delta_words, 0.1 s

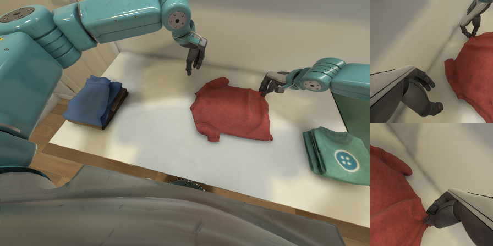R 354 428 387, 0 100 4, -7 -4 100, 0, tips 15 41 125, 21 51 125, 4 48 126. L 33 325 413, -6 99 -10, -54 -12 -83, 41, tips 15 -19 124, 21 -75 125, 4 -75 125. Base. Head 12 62. Camera 452, 0 88 47, 100 0 0

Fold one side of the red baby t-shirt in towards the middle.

R right 1 cw 2t504535482i497478488m502488493 L right 28 down 9 away 12 tipaway 1 ccw 4 tipright 1t500500500i500500500m500500500 B500500500
